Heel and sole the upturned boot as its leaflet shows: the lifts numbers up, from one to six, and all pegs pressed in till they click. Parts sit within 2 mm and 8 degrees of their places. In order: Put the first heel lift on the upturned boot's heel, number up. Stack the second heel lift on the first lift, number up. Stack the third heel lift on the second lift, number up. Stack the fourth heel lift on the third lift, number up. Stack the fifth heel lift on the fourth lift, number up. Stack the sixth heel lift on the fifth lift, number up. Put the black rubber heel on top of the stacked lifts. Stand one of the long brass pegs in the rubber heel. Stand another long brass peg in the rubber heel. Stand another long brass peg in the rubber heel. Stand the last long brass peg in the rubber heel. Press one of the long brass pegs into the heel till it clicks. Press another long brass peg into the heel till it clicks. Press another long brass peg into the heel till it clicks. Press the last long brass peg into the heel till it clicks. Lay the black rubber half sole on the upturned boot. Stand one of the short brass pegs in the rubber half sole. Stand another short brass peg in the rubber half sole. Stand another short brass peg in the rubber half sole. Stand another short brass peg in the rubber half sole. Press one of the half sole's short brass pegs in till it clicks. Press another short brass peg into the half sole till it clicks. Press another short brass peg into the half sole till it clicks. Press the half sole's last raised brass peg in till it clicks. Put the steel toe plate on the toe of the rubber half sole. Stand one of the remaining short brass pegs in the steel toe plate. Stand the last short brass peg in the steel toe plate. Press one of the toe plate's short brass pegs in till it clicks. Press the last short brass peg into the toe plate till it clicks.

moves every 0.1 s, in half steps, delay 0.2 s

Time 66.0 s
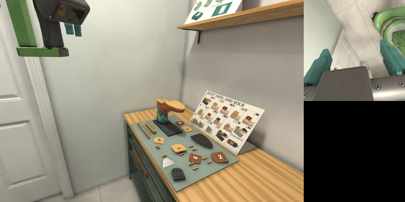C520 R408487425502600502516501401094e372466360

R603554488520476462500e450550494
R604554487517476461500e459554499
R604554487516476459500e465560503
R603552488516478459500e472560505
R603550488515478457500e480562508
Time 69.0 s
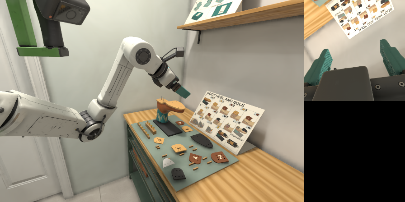C520 R530537381567557548466466587094e442571359

R539550442475478501500e581534384
R539550442475478503500e572526382
R539548440478480504500e565516380
R538550438479480506500e559506378
R534548439478480511500e553498383
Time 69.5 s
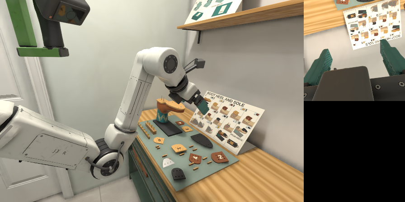C520 R541550366557569544448490585094e465581330

R522540442482486516500e543490408
R509530447484494519500e541480408
R502524450485500521500e547466385
R491522445485508527500e556444358
R479520446485516532500e555426356
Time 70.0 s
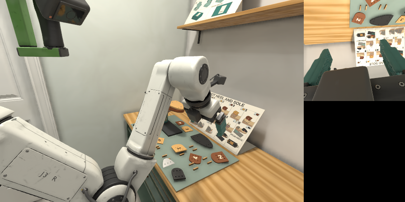C520 R548562350543583537437498577094e478580302

R468516446484522536500e548410371
R460510447482528537500e542402393
R456504448480532538500e537398414
R456502453480534536500e530400434
R463498461481530529500e521418455
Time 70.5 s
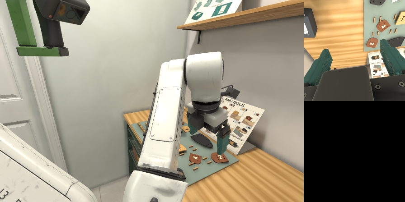C520 R542567336521596518451495587094e490561268

R471498471485522521500e515438473
R483498485492512512500e509462486
Re505484496
R498496501
R499498503500500500500
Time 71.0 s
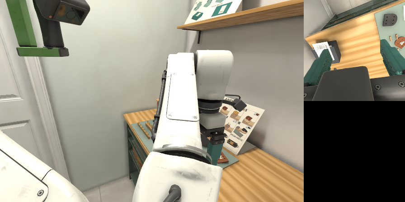C520 R533568326500600500472500596094e495543256

R500498500
B502503502
B506509505
B511517510
B516524515
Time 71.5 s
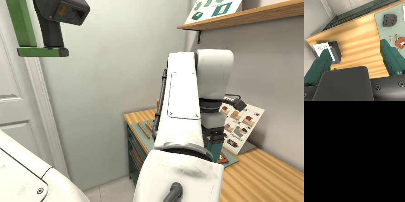C520 R533568327500600500472500596094e496542257

B521531519
B525538523
B529544526
B532549529
B533552531
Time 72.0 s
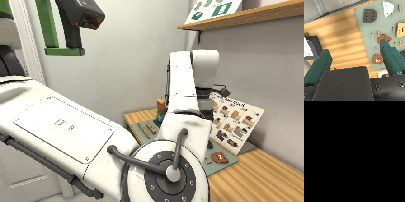C520 R537568356500600500466500594094e504542283

B534554532
B535554533
B535553533
B534552531
B531549529
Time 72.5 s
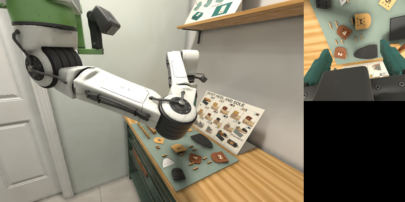C520 R539568411500600500455500589094e515542335

B528544526
B525538523
B521531519
B516524514
B511516510
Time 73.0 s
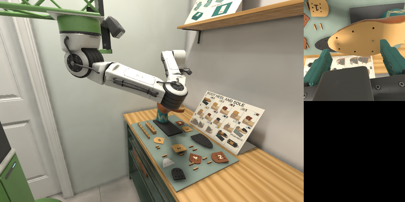C520 R536568460500600500446500584094e520542382

B506508505
hold
hold
hold
hold
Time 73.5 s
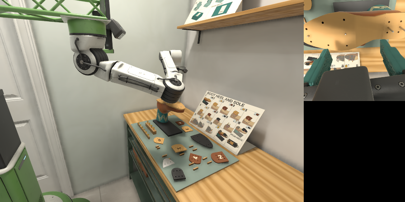C520 R534568474500600500444500583094e521542396

hold
R503498476500512500488e502482468
R505496446500526500500e504456434
R509494411500542500500e498432394
R510494389500554500500e485416367
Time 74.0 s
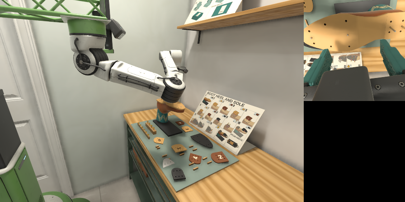C520 R535568471500600500449500586094e521541393

R511492373500560502500e470398361
R511496371500562502500e455412368
R511510375500568500500e446462389
R512532383500572500500e441508403
R511566403500574502500e444544425
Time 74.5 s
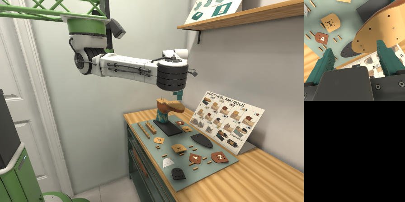C520 R538567440500600500498500600082e515520361

R508592425500574502500e451562449
R503612452500570500500e460574470
R502620470498566500500e469578488
R501624480498562500500e470582498
R501624482498560498500e468582502
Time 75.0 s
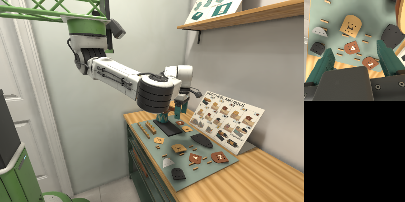C520 R540589420500600501560500580082e501531343

R501616482500556498500
R501602486500548500500
R501574488500536500500
R502548494500524498500
R500522496
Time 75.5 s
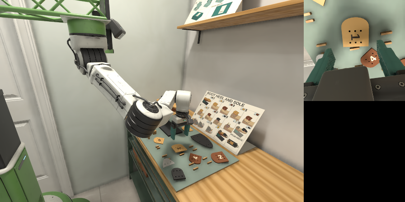C520 R540619415499600500591501541082e493551344

hold
R500498500500500500500
hold
R500500502498500500500
R498502506488502495500
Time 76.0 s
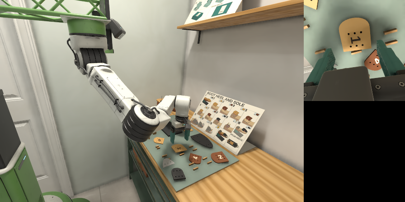C520 R540623415500600500594500534082e491556344

R497508512479504489500
R499526510477502487500
R502544500481502489500
R506550494
R504546492
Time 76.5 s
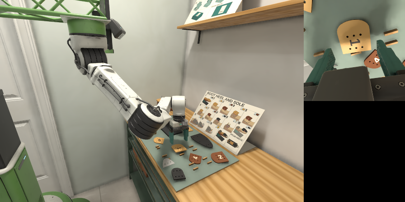C520 R540627416507599487595498532082e495557349

R502536496500500500500
R500524498
R500512500
R500506500500500500482
hold
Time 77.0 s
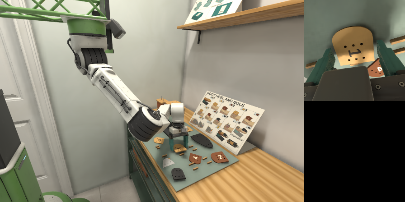C520 R541637415508598484595497532082e494561352

hold
hold
hold
hold
R500494500500500500490
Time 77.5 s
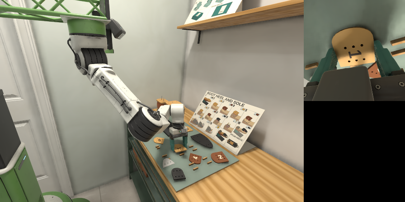C520 R541638415508598484595497532072e494561352

R500472500
R500444500
R500410500502498502500e513456479
R500384500504496504500e517442475
R500372500504496504500
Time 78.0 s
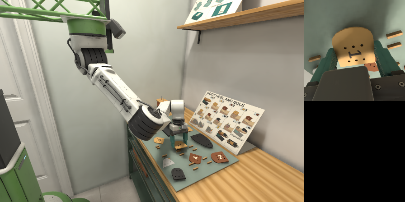C520 R541629415508598484595497532071e495559351

R498370500504496504500
R498370502502496504500e527412482
R498372508502496504500e531398486
R494378530504496504500e538386502
R485392555506496504500e541398522
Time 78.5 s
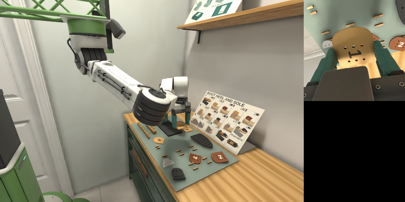C520 R541596415507599488594498535071e499542345

R479420585506496504500e549434549
R472450608506494504500e554474575
R469478620504496504500e557492593
R469496624504496504500e554500601
R469504626504496504500
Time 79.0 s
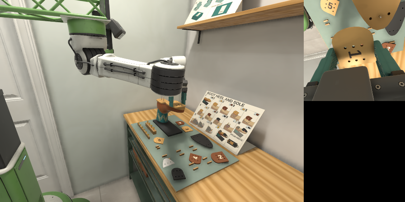C520 R535575435504600493592499539071e511522354

R469504626506496502500
R467504626506496502500
R467504626504496502500e524506613
R469504626504496502500e516502617
R471504622506496502500e508504614
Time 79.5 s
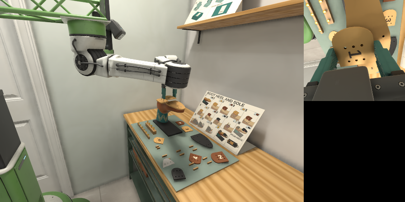C520 R527576469501600496591500542071e523523382

R472508610e502508600
R475508592504498502500e498502580
R485516559e497506548
R493522526502498500500e497512520
R498516506e498512502
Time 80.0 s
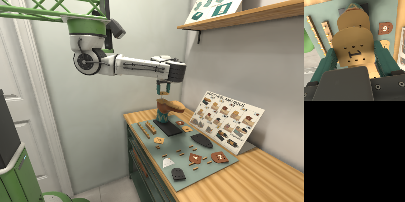C520 R520578497500600499590501544071e525524410

R500506500
hold
R500500500
hold
hold
hold
R500498500
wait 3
R498502500
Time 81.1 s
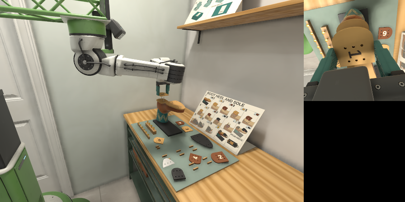C520 R519581499500600500589500545071e524526413

R498506500
R500510500
R500510500
R500510498
R500510498
R500510500
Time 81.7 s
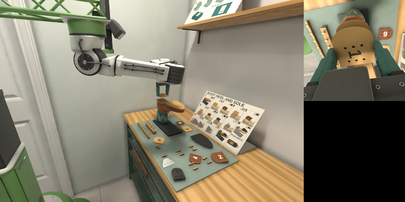C520 R519583499500600500589500545071e524527413

R500510500
R498510500
R498510500
R500510500
R500510500
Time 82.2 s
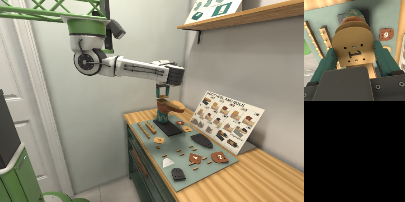C520 R519586499500600500589500545071e524529413

R500510500
R500510500
R500510500
R498510500
R498510500
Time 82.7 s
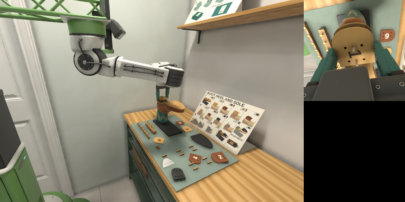C520 R519589499500600500589500545071e524530413

R498510500
R500510500
R500510500
R500506500500500500510
R500502500500500500509
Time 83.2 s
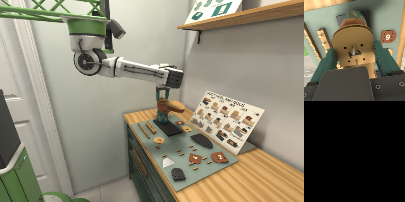C520 R519591499500600500589500545071e523532413

hold
hold
hold
hold
hold
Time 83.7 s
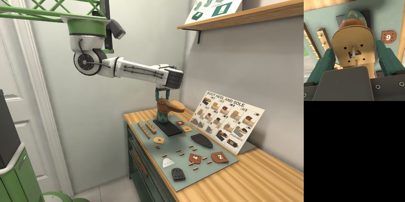C520 R519592499500600500589500545080e523533413

hold
R500474500
R500448498e506468498
R507440488500496500500e507462490
R520448471500490500500e508466469
R543464442500482500500e507478442
R561478414500472500500e503486416
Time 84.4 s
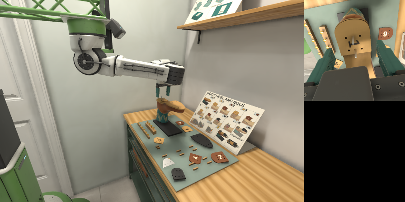C520 R520583498500600500588500547080e524528412

R571486400500468502500e499488404
R574488398500466502500e495486408
R574488398500466500500
R574488398500466498500
R575490398500466500500
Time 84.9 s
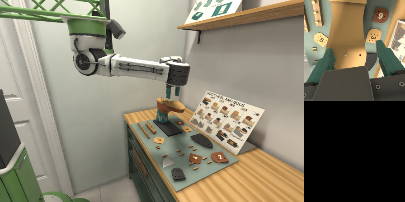C520 R538577474499600500573500569080e524523391

R575496398498464500500e480490429
R575510398500464500500e478496435
R573524400500464498500e479506445
R569546404500462498500e479516453
R565560410500462500500
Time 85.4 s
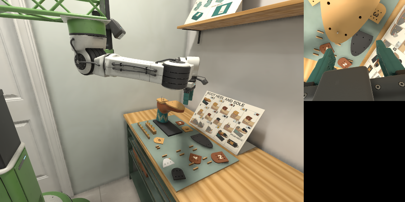C520 R557577447499600501547500588080e520522371

R561572415500464500500
R558578421500466498500
R556582423500466498500e489532491
R556584423500466498500e494528498
R558584423500466498500
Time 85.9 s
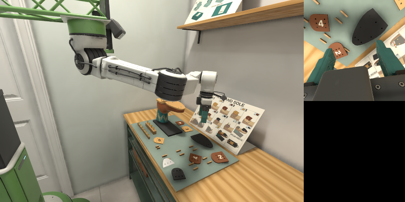C520 R574595424499600501516500599080e515529362

R556584425500466498500
R552578429500466498500
R547572437498470498500
R536552454498478498500
R524534471500486498500
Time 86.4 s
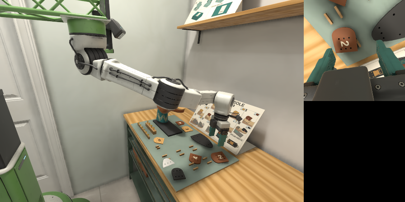C520 R589617404499600500485499599080e514537365

R511514487
R504504498
hold
hold
hold
hold
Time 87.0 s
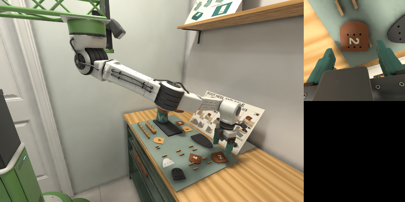C520 R593623398500600500477500597080e515541370

hold
R500500502
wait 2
R500498500
R500498500500498500500
R498500498504504494500
R494502494509516483500e477506445
R494514494513522479500
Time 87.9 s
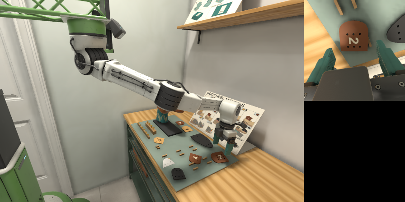C520 R593623399500600500476500597080e515541370

R500532498513520479500
R504548504509514485500
R508552504
R506544504
R504532502
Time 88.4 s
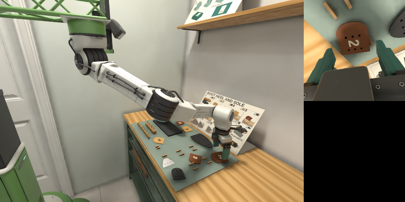C520 R593629398516598508491494599080e508547360

R500520500
hold
R500504500500500498481
hold
hold
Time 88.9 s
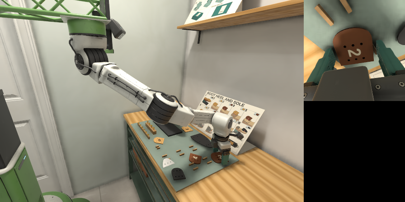C520 R594637398516598508491493599080e508551365

hold
hold
hold
R498486502502500502490
R494462506502502502490
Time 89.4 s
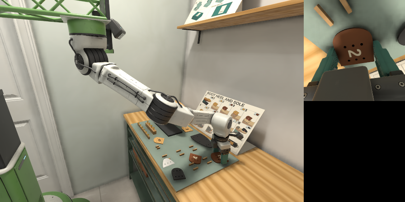C520 R594638398517598508491493599068e508551364

R487436517500510502500
R474414535500518504500e500460468
R465402548502524506500e502454470
R461396552502526506500e503454476
R461396552502526508500
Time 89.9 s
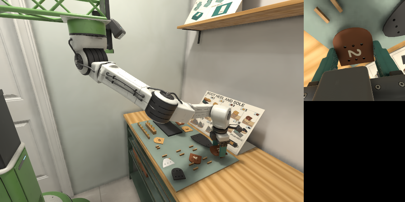C520 R591626403516598508498492600068e508546359

R461396552502526508500
R461396554502526506500
R459396554502526506500e516452503
R455402561500526508500e519452511
R450410567500528508500e521456519
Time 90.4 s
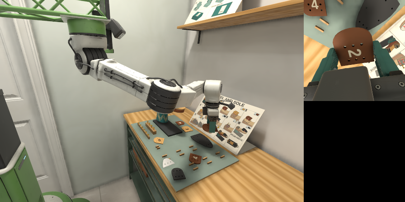C520 R581598416513599506523491597068e509535355

R444426577500528508500e522466527
R437442588502530508500e524476537
R431462594500530506500e527488549
R429482596500528506500e527498557
R427496598500526506500e525500559
